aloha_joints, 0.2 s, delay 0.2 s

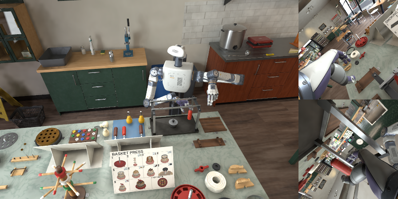R joints 23 10 -57 129 7 -45 -71, 433 146 185, 93 35 -5, -35 93 -3, 50, tips 15 14 124, 24 79 125, 6 79 125, -10 40 61, -21 38 57. L joints 124 72 -89 124 74 -83 56, 500 301 366, 26 2 -96, -96 -8 -26, 50, tips 15 -14 125, 24 -79 126, 7 -80 125, -10 -40 66, -21 -39 60. Torso joints 653. Base. Camera 1674 139 1274, -76 -21 -62, -24 97 -3
[2.168, 1.253, -1.558, 2.160, 1.288, -1.445, 0.985, 0.52, 0.015, -0.014, 0.125, 0.024, -0.079, 0.126, 0.007, -0.080, 0.125, -0.010, -0.040, 0.066, -0.021, -0.039, 0.060, 0.394, 0.176, -0.988, 2.243, 0.126, -0.783, -1.235, 0.52, 0.015, 0.014, 0.124, 0.024, 0.079, 0.125, 0.006, 0.079, 0.125, -0.010, 0.040, 0.061, -0.021, 0.038, 0.057, 0.653, 0.000, 0.000, 0.000]

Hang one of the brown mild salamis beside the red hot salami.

[2.168, 1.254, -1.558, 2.162, 1.287, -1.445, 0.986, 0.52, 0.015, -0.014, 0.124, 0.024, -0.079, 0.126, 0.007, -0.080, 0.125, -0.010, -0.040, 0.066, -0.021, -0.039, 0.059, 0.629, 0.425, -0.903, 2.406, 0.606, -1.060, -1.260, 0.52, 0.014, 0.014, 0.124, 0.024, 0.079, 0.125, 0.006, 0.079, 0.125, -0.010, 0.040, 0.065, -0.020, 0.039, 0.059, 0.653, 0.000, 0.000, 0.000]
